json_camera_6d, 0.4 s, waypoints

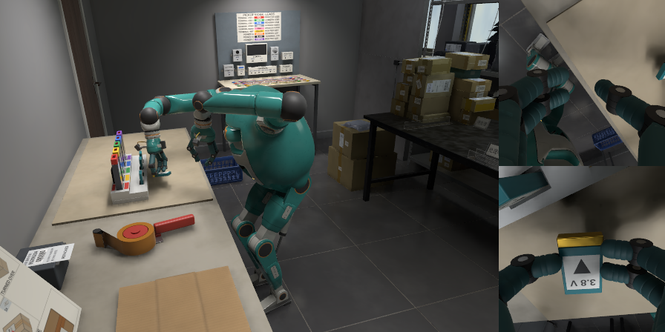R -367 32 1457, 12 97 20, 11 -21 97, 32, tips 0 -26 130, 12 24 131, -12 24 131. L -173 -24 1325, -8 81 58, -96 -23 18, 24, tips 0 21 145, 12 -20 146, -12 -20 146. Base. Camera 637, -3 -92 -38
{"right": {"position": [-0.367, 0.032, 1.457], "rotation": [-0.987, 0.091, 0.135, 0.113, -0.215, 0.970], "gripper": 0.032, "thumb": [0.000, -0.026, 0.130], "index": [0.012, 0.024, 0.131], "middle": [-0.012, 0.024, 0.131]}, "left": {"position": [-0.173, -0.024, 1.325], "rotation": [-0.277, 0.542, -0.794, -0.957, -0.228, 0.179], "gripper": 0.024, "thumb": [0.000, 0.021, 0.145], "index": [0.012, -0.020, 0.146], "middle": [-0.012, -0.020, 0.146]}, "base": [0.000, 0.000, 0.000]}

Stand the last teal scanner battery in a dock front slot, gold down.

{"right": {"position": [-0.315, -0.005, 1.454], "rotation": [-0.582, 0.318, 0.748, 0.760, -0.113, 0.639], "gripper": 0.017, "thumb": [0.000, -0.021, 0.127], "index": [0.012, 0.020, 0.130], "middle": [-0.012, 0.020, 0.129]}, "left": {"position": [-0.241, -0.039, 1.371], "rotation": [-0.795, 0.367, -0.484, -0.557, -0.757, 0.341], "gripper": 0.024, "thumb": [0.000, 0.021, 0.145], "index": [0.012, -0.020, 0.146], "middle": [-0.012, -0.020, 0.146]}, "base": [0.000, 0.000, 0.000]}
